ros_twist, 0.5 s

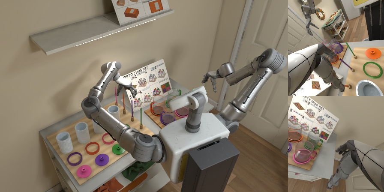R 489 -465 269, 0 0 -100, 100 0 0, 104, tips 9 -10 133, 25 112 135, 7 113 135, -11 113 131. L 670 100 240, 1 -1 -100, 49 87 0, 101, tips 9 8 134, 26 -110 135, 7 -110 135, -11 -43 71. Base. Camera -547 536 1320, 69 -33 -64, -42 -91 1

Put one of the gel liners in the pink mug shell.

right_twist: {linear: {x: 0.000, y: 0.001, z: 0.000}, angular: {x: 0.00, y: 0.00, z: 0.00}}
right_gripper: {position: 0.104}
right_thumb: {thumb_x: 0.000, thumb_y: 0.000, thumb_z: 0.000}
right_index: {index_x: 0.000, index_y: 0.000, index_z: 0.000}
right_middle: {middle_x: 0.000, middle_y: 0.000, middle_z: 0.000}
right_ring: {ring_x: 0.000, ring_y: 0.000, ring_z: 0.000}
left_twist: {linear: {x: 0.020, y: 0.163, z: -0.059}, angular: {x: 0.00, y: 0.00, z: 0.12}}
left_gripper: {position: 0.102}
left_thumb: {thumb_x: 0.000, thumb_y: 0.000, thumb_z: 0.000}
left_index: {index_x: 0.000, index_y: 0.000, index_z: 0.000}
left_middle: {middle_x: 0.000, middle_y: 0.000, middle_z: 0.000}
left_ring: {ring_x: 0.000, ring_y: 0.000, ring_z: 0.000}
cmd_vel: {linear: {x: 0.000, y: 0.000}, angular: {z: 0.000}}
